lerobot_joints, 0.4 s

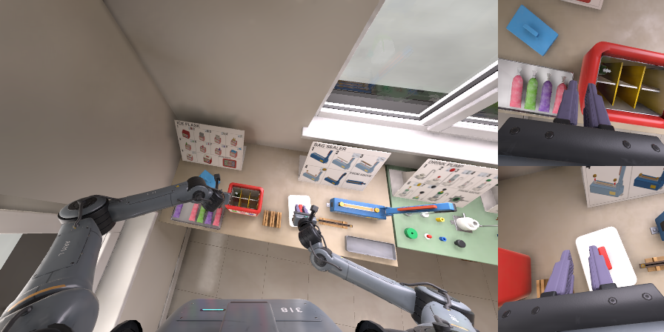R joints -7 47 -65 105 42 -45 -130, 323 -260 207, 63 -11 -77, -17 -99 0, 26. L joints 46 37 -91 102 -49 -50 -55, 383 128 245, 28 -5 -96, -17 -99 0, 14. Torso joints 687. Base. Head 0 69. Camera 216 0 1074, 36 0 -93, 0 -100 0
{"right_j1.pos": -6.8, "right_j2.pos": 46.9, "right_j3.pos": -64.9, "right_j4.pos": 104.9, "right_j5.pos": 41.5, "right_j6.pos": -45.2, "right_j7.pos": -130.5, "right_grip.pos": 28, "left_j1.pos": 46.3, "left_j2.pos": 37.3, "left_j3.pos": -91.4, "left_j4.pos": 102.3, "left_j5.pos": -48.9, "left_j6.pos": -50.1, "left_j7.pos": -55.2, "left_grip.pos": 15, "t1.pos": 687.0, "forward.pos": 0.0, "left.pos": 0.0, "turn_left.pos": 0.0, "pan.pos": 0.1, "tilt.pos": 68.7}

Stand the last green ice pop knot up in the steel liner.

{"right_j1.pos": -6.9, "right_j2.pos": 46.9, "right_j3.pos": -65.0, "right_j4.pos": 104.9, "right_j5.pos": 41.7, "right_j6.pos": -45.2, "right_j7.pos": -130.6, "right_grip.pos": 28, "left_j1.pos": 44.7, "left_j2.pos": 46.8, "left_j3.pos": -103.9, "left_j4.pos": 105.2, "left_j5.pos": -15.8, "left_j6.pos": -50.8, "left_j7.pos": -76.1, "left_grip.pos": 15, "t1.pos": 686.9, "forward.pos": 0.1, "left.pos": -0.2, "turn_left.pos": 0.0, "pan.pos": 0.1, "tilt.pos": 68.7}
